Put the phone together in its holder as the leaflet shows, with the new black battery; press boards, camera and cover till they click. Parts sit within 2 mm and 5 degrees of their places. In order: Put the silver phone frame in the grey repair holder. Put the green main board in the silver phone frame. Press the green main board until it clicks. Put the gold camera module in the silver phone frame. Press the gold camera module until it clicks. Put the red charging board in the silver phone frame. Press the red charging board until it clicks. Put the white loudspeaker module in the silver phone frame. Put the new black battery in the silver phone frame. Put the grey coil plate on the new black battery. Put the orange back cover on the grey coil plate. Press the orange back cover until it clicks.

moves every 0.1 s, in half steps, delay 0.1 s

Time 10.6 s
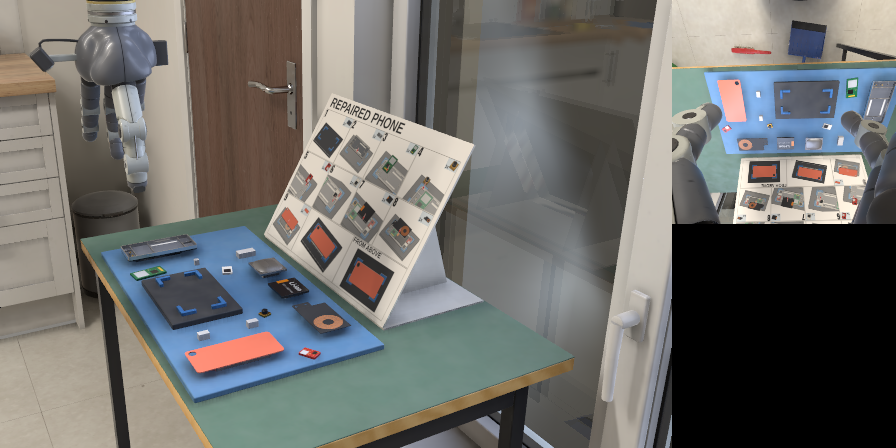C521 R429575496500600500459500591122t500424676i530621661m500570678r470621661e346455473

R492534548t500507500m500488500
R493534549503498500500t500507500m500488500
R492536548t500508500m500488500
R493536546501498498500t500509500m500488498
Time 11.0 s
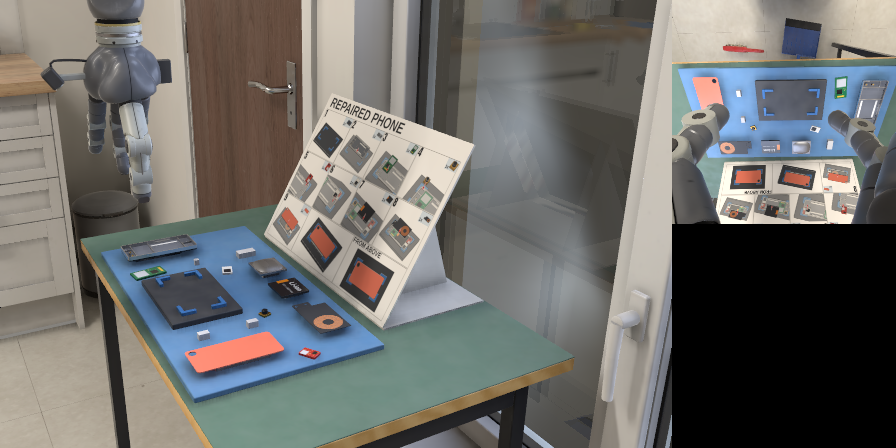C521 R427583507499600500458499591100t500432676i530621661m500555678r470621661e350458478

R493536546t500509500m500488493
R494536547t500510499m500488487
R494536547500498500500t500510500m500494493
R492538548t500510500m500496493
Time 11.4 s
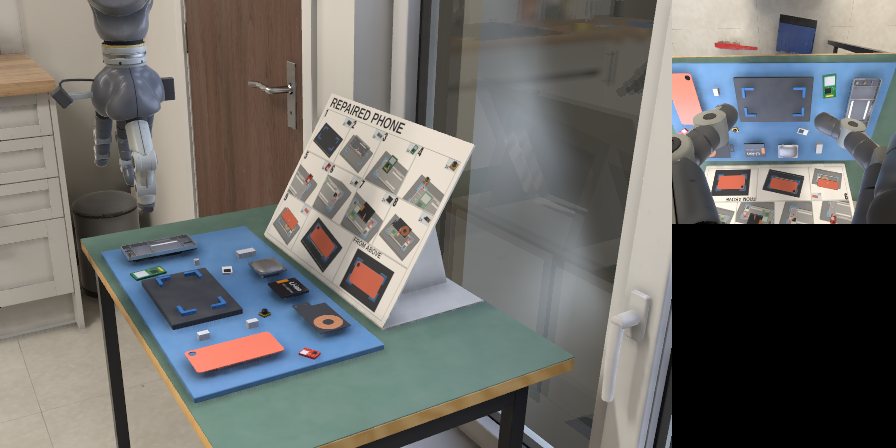C521 R426591517500600500457500590075t500441676i530621661m500539669r470621661e354461483

R493538546503498500500t500509498m500498496
R493538546t500511491
R493538546t500512487
R492538548500498500500t500510494m500497499
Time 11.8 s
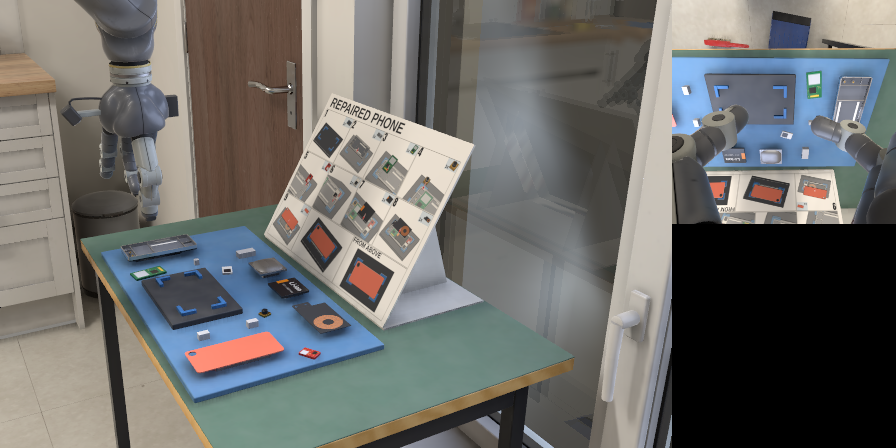C521 R424600527499600501456499590060t500453672i530621661m500536664r470621661e359465489

R492538548t500508502i500501499m500487496r500501499
R494538547501498498500t500499501i500504496m500501500r500504496
R494540547t500501495m500502500
R493540546t500499493m500508502
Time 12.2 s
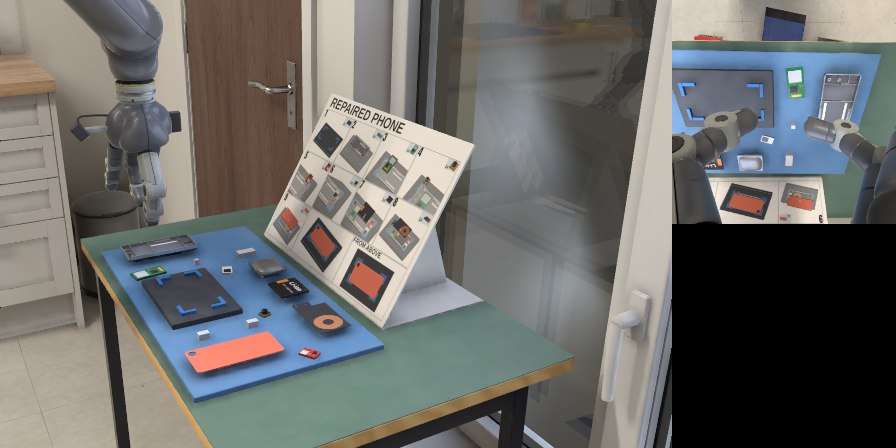C521 R423607537499600501455499589044t500462669i530620662m500529662r470620662e363471496

R492540548500498500500i500503497r500503497
R492542548t500499498e511532537
R493542546503498500500e509532539
R493542546503498500500i500503497r500503497e510532535
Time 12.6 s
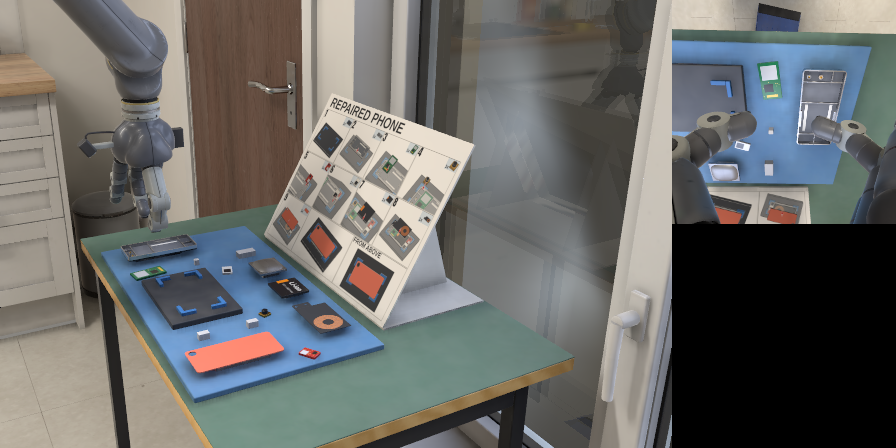C521 R421618549499600501454499589052t500461662i530618662m500537664r470618662e366478504

R494538542i500506494r500506494
R494536539501498498500
R496530530
R496522523
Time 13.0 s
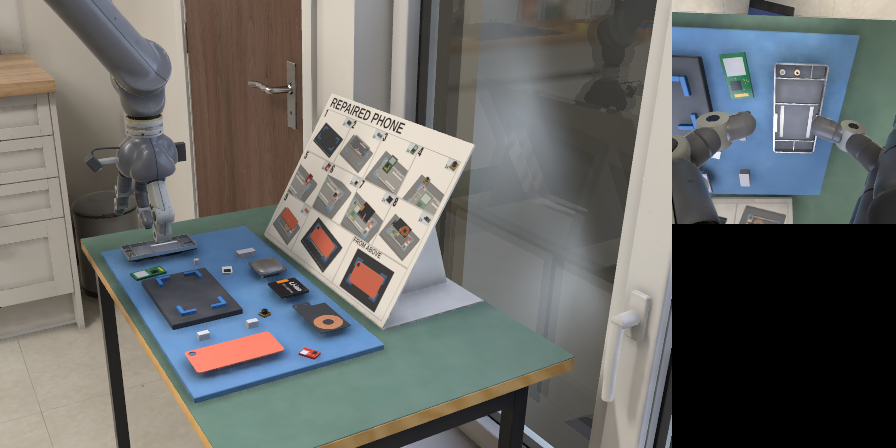C521 R420626558499600501453499588053t500461662i530618662m500537664r470618662e368485511

R499514514
R499510507
hold
R500502500
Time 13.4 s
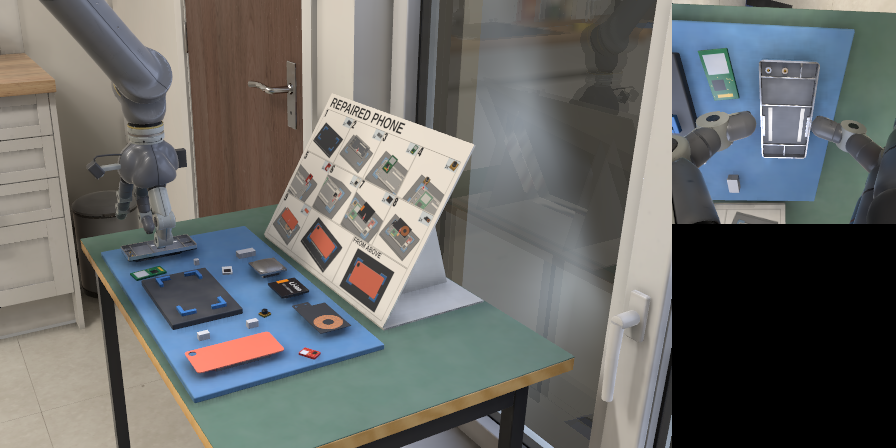C521 R419629561499600501453498588053t500461662i530619662m500537664r470619662e369488514

R500500500
hold
R500500500
R500506503
R499514504
R499516504
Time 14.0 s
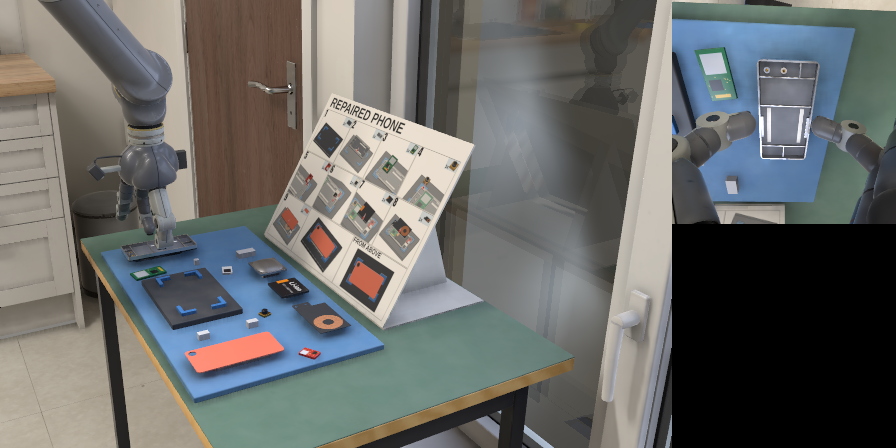C521 R419630561500600502453498588053t500461662i530619662m500537664r470619662e369489514

R500516503500498500500
R500512503
R500508500
R500502500
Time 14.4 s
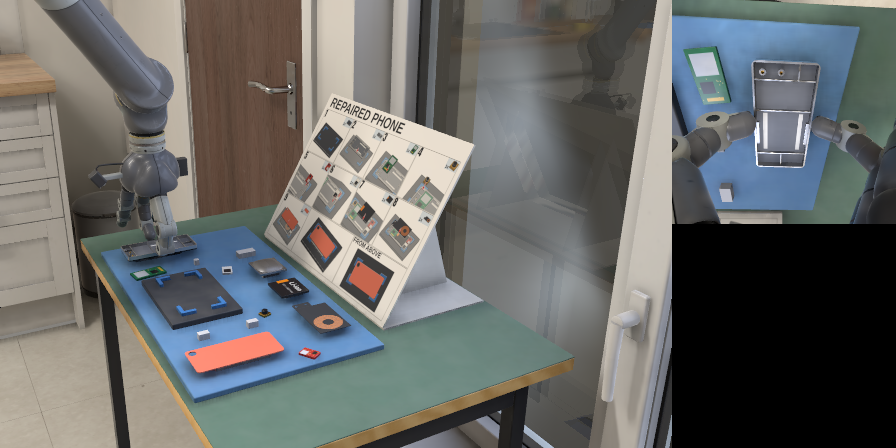C521 R419633562499600501452498588053t500461662i530619662m500537664r470619662e370491516

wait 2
Rt500503497m500496497
Rt500500499m500495497
Rt500500499m500495497
Rm500500501
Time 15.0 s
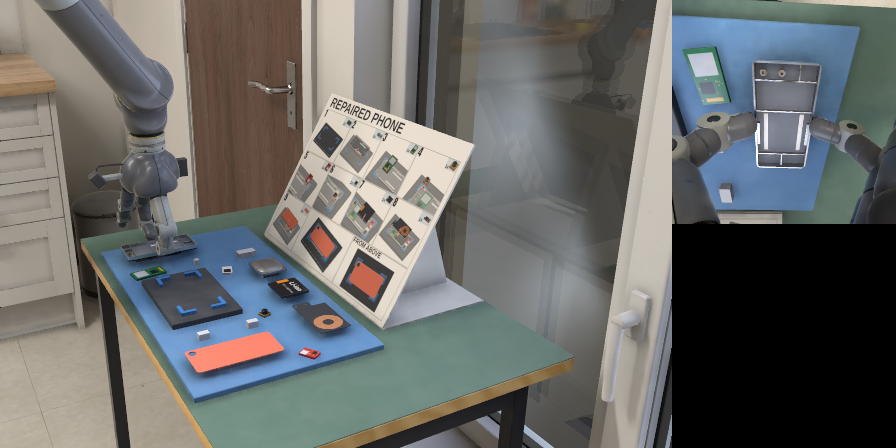C521 R419633562499600502452498588049t500462660i530619662m500534661r470619662e371491516

Rt500503500i500503497m500498500r500503497
Rt500503500i500500499r500500499
Rt500503499i500498501m500497498r500498501
R500498500i500499501r500499501
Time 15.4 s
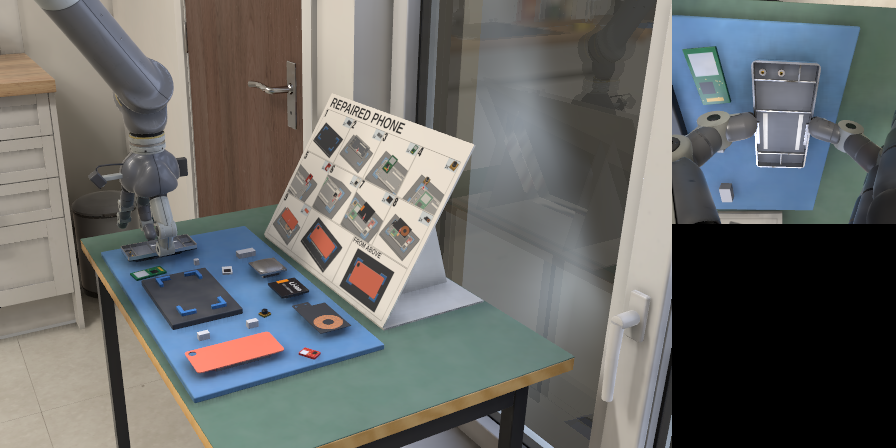C521 R419633562499600502452498588048t500463660i530616665m500534662r470616665e371491516

R500496500i500501500r500501500
R500490500i500502499r500502499
R500486500
R500486500i500498501r500498501
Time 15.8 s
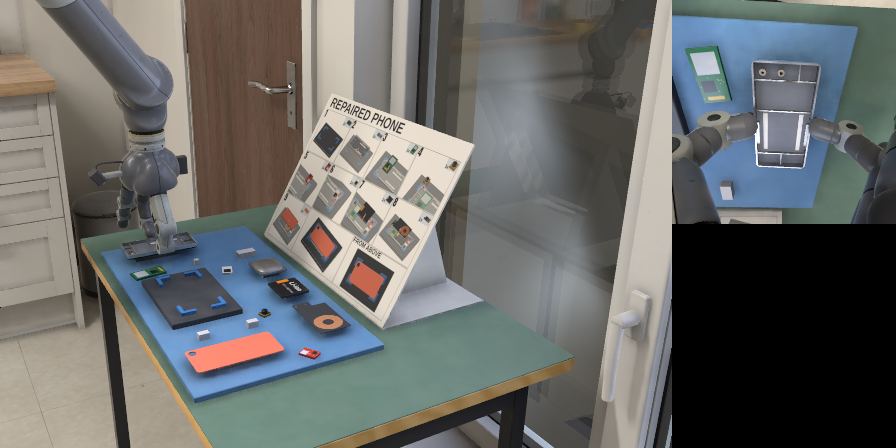C521 R419632562500600502452498588048t500463660i530614666m500534661r470614666e370491515

R500490500
Rt500503498m500497499
Rt500502498i500512490m500499500r500512490
Rt500503499
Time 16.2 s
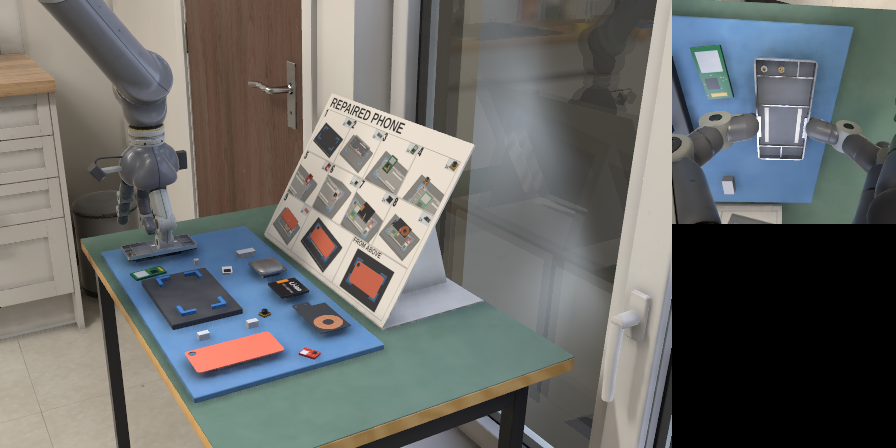C521 R419630562499600502452498588042t500465658i530612667m500530659r470612667e370489515

Ri500511491r500511491
Rt500499500m500502500
Rt500494503m500507504
R500498500
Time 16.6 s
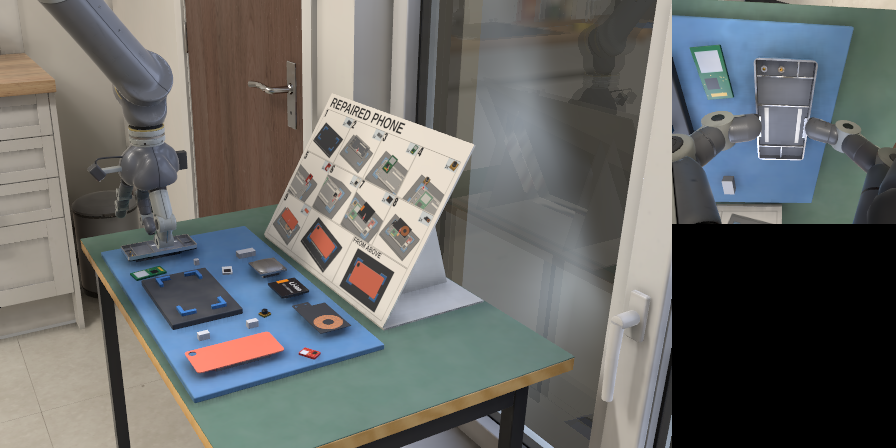C521 R419630562499600502452498588040t500467658i530624657m500530660r470624657e370489515

R500496500
R500496500
Rt500499501
R500498500
hold
